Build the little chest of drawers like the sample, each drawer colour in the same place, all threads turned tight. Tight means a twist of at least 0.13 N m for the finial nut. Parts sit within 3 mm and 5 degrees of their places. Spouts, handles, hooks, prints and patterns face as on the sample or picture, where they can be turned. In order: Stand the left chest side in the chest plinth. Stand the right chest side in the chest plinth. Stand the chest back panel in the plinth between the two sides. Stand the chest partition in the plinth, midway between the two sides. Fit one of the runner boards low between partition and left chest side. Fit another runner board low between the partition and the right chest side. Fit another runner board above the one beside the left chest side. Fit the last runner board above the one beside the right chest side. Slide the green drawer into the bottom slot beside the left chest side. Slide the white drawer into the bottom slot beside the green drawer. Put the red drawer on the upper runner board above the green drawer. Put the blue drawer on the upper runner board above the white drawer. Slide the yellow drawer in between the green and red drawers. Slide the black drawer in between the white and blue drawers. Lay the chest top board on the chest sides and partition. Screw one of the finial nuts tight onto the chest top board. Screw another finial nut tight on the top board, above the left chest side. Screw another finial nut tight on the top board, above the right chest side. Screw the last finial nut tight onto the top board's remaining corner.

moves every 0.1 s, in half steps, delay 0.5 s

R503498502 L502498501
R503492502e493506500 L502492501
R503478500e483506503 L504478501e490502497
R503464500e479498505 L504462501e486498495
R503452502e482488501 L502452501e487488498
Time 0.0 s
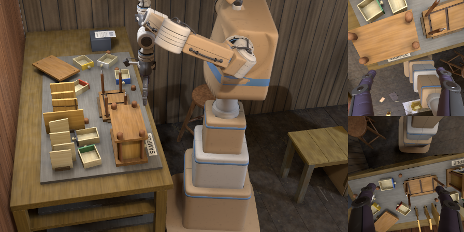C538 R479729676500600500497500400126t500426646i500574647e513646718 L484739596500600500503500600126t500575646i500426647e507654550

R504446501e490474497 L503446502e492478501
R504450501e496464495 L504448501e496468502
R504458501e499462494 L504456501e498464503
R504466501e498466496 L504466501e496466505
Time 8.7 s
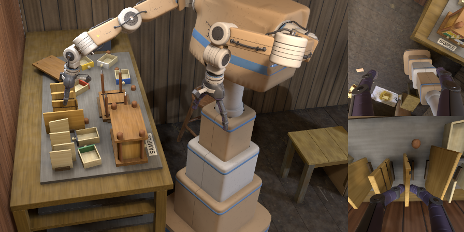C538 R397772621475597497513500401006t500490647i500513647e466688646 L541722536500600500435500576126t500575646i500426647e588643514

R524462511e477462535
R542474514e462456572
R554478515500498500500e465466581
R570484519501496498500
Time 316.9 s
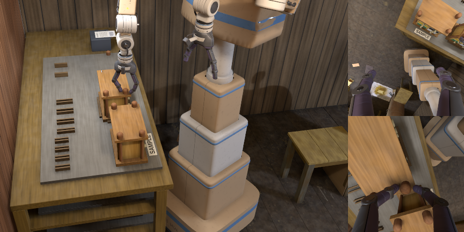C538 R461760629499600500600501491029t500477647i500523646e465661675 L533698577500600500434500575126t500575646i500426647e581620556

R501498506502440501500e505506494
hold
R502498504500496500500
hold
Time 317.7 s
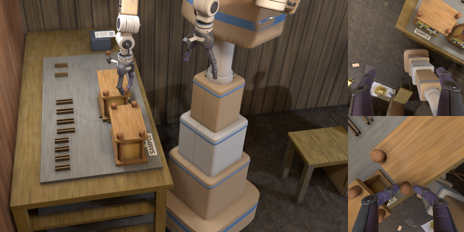C538 R461760629499600500545501589029t500477647i500523646e466656673 L533698577500600500434500575126t500575646i500426647e581620556

R502498504500514500500t500500499i500495500
R502496504500548500500t500502499i500497499
R502498504498584499500t500505499i500493498
R502498504497600500500t500506499
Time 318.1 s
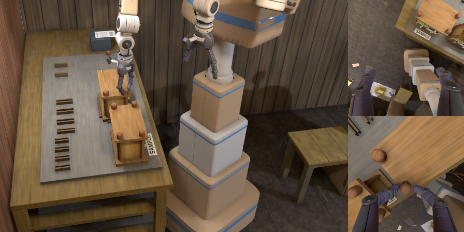C538 R461760629499600500545500589025t500480646i500521647e466656673 L533698577500600500434500575126t500575646i500426647e581620556

R501498506499604502500
R501498506500604500500i500494498
R502498504498602499500
R502498504498602499500
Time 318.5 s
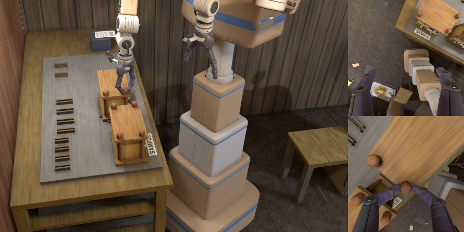C538 R461760628499600500567500574021t500481646i500519647e466658673 L533698577500600500434500575126t500575646i500426647e581620556

R502498504500602500500
R504498505500606500500
R505496504497604500500
R502496504497604500500
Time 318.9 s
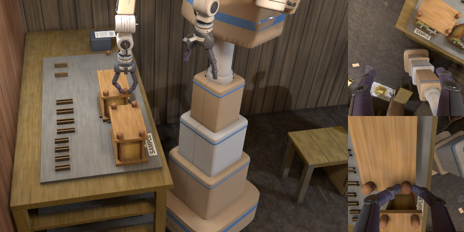C538 R461760628499600500600501506020t500482646i500518647e465663675 L533698577500600500434500575126t500575646i500426647e581620556

R502498504498596499500
R503496502500560500500
R503496502
hold
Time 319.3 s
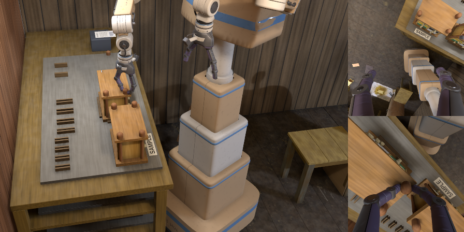C538 R461760629499600500575501434020t500481646i500518647e465667676 L533698577500600500434500575126t500575646i500426647e581620556

hold
R500496503500508500500t500511495i500485494
R500496503500518500500t500520491i500473487
R500496503499536502500t500527486i500464479
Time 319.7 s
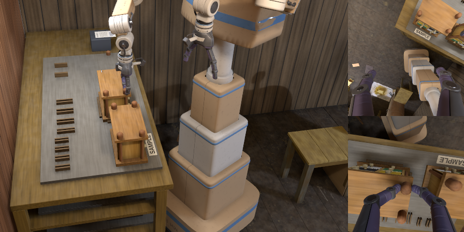C538 R461760629499600500529500404020t500482646i500518647e466671678 L533698577500600500434500575126t500575646i500426647e581620556

R500496503497556500500i500464480
R502496504498572499500e504502498
R502494504500574500500i500464480
R503494502500550500500
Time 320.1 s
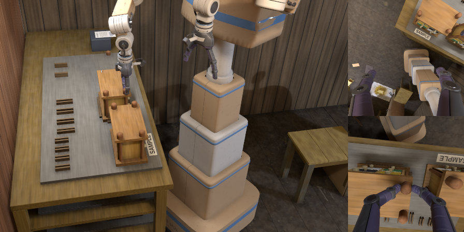C538 R461760629499600500525501403019t500482646i500518646e466671677 L533698577500600500434500575126t500575646i500426647e581620556

hold
hold
hold
hold
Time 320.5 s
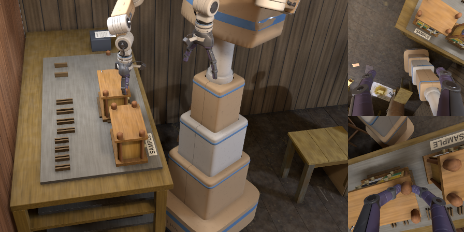C538 R461761629499600500481500402017t500484645i500517646e466672678 L533698577500600500434500575126t500575646i500426647e581620556

hold
R505492504
hold
R505492504
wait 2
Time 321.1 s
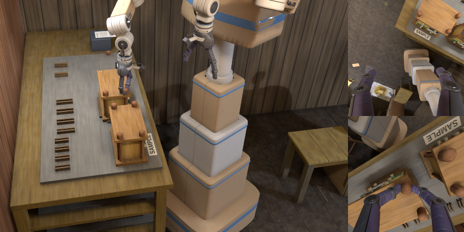C538 R461761628499600500468500405017t500484645i500517646e467673678 L533698577500600500434500575126t500575646i500426647e581619556

R503492502500524500500e502488494
R503492502499542502500e500488493
R503492502499530502500
R502492504
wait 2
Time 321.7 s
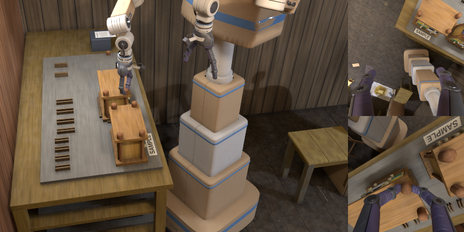C538 R461761629499600500468500405017t500484645i500517646e466673678 L533698577500600500434500575126t500575646i500426647e581619556

hold
hold
R501492506
hold
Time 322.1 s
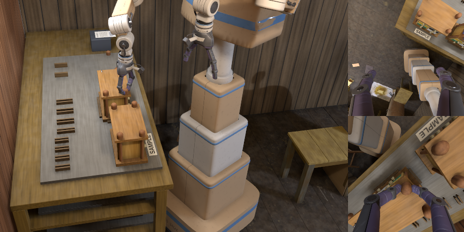C538 R461761628499600500450499413017t500484645i500517646e466672678 L533698577500600500434500575126t500575646i500426647e581619556

hold
hold
R501494506500514500500
R501494506500522500500e502492494
R502494504500518500500
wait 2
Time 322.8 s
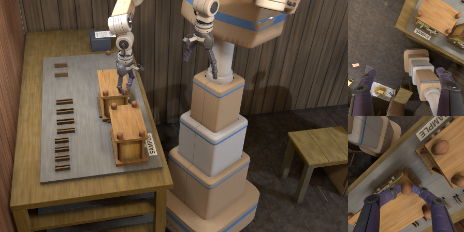C538 R461760629499600500450499413017t500484645i500517646e466671678 L533698577500600500434500575126t500575646i500426647e581620556

hold
Rt500513495i500480492
Rt500501500i500499500
Rt500498500i500502500
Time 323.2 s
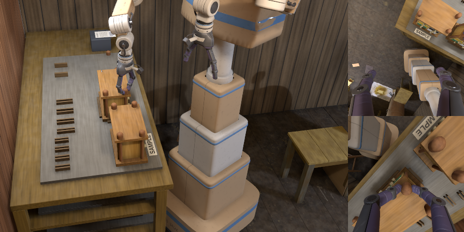C538 R461760628499600500442499419017t500484645i500517646e466671678 L533698577500600500434500575126t500575646i500426647e581620556

Rt500496500i500504500
Rt500495499i500504499
Rt500494500i500504500
hold
Rt500498501
hold
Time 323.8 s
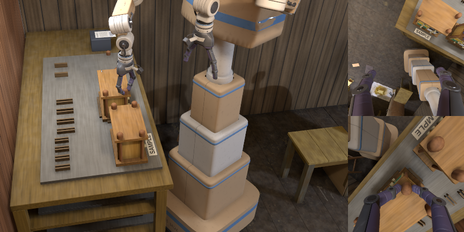C538 R461760628499600500441499419021t500482646i500519647e466671678 L533698577500600500434500575126t500575646i500426647e581620556

hold
hold
hold
R502500504
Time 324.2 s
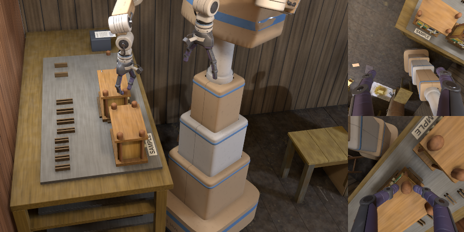C538 R461760629499600500441499419032t500475646i500524647e466671678 L533698577500600500434500575126t500575646i500426647e581620556

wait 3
R502478504t500496500i500504500
R502460504e488468499
R500458510498496499500e480460503
R499468519498490496500e478468513
R493484540499480492500e469474535
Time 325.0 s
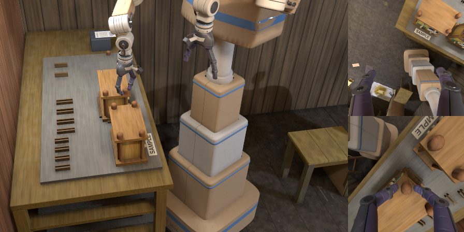C538 R461760629499600500441499419032t500476646i500524647e466671678 L533698577500600500434500575126t500575646i500426647e581620556

R488496561496470489500e458484556
R483498584494462488500e452492586
R481492600491456488500e451488600
R482484606490454490500e459486606
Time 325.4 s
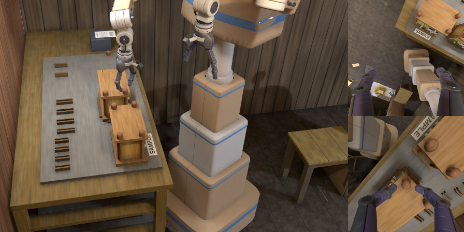C538 R461755629499600499442499419039t500472646i500527647e463666679 L533698577500600500434500575126t500575646i500426647e581620556

R482476606492456494500e471482607
R482478609492458497500e480480605
R483482611493460500500
R484492610495460504500
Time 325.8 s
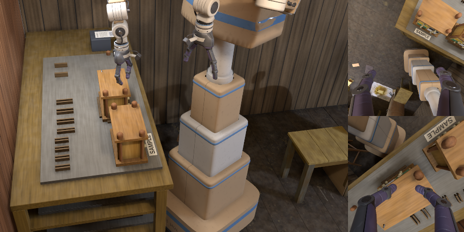C538 R458753641506600497460499408040t500472646i500528647e453662693 L533698577500600500434500575126t500575646i500426647e581620556

R483500607498462506500
R483504604500464507500
R484508600500464507500
R488514588500468507500
